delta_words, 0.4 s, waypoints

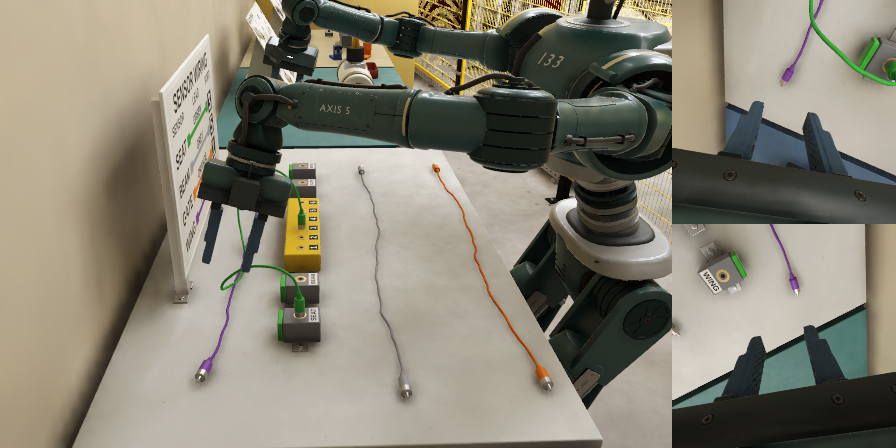R -116 372 1387, -20 95 25, -97 -24 10, 40. L -141 407 703, -26 93 -26, 96 28 5, 41. Base. Camera 568, 0 45 89, 100 0 0

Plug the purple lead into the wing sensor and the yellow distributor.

R left 47 down 64 near 2 tipaway 13 ccw 11 tipright 6 L left 15 down 52 away 2 tipnear 14 cw 14 tipright 7
